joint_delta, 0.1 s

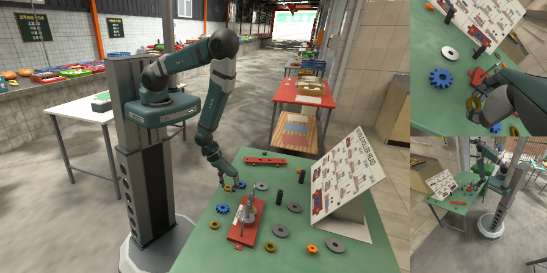R joints -11 60 138 -55 0, 401 82 47, 0 0 -100, 98 19 0, 25, tips 15 27 124, 24 67 125, 6 68 125. Torso joints 782. Base. Camera 855 -537 652, -62 65 -44, 72 69 1

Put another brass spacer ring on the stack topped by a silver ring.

R520397528575500485t501518495i498490497m500491497
